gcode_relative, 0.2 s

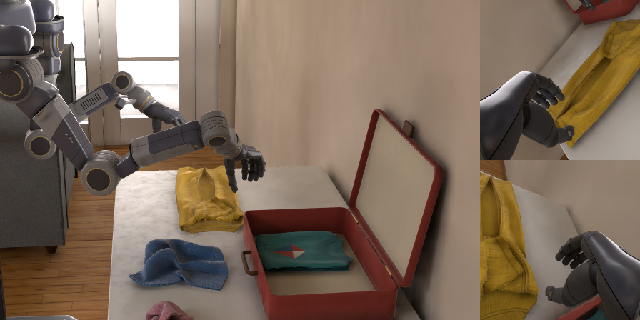R 617 -169 121, 11 13 -98, 58 80 17, 46, tips 15 16 125, 21 77 126, 4 77 125, -13 78 122, -28 80 109. L 450 153 108, 25 -9 -97, -88 39 -26, 45, tips 15 -17 124, 21 -77 125, 4 -77 125, -13 -78 122, -28 -79 109. Base. Camera 420 -1970 858, 10 93 -35, 99 -10 2

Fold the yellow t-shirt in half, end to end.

T1 G91 G1 X-1.8 Y-5.3 Z-0.8 A-1.0 B0.6 C6.5 S45.6
T1 M100 (thumb) 0.0 1.1 0.0
T1 M100 (little) -0.1 -1.2 0.0
T2 G91 G1 X-0.3 Y-13.0 Z1.3 A0.8 B1.4 C-5.7 S44.1
T2 M100 (thumb) 0.0 -0.9 0.0
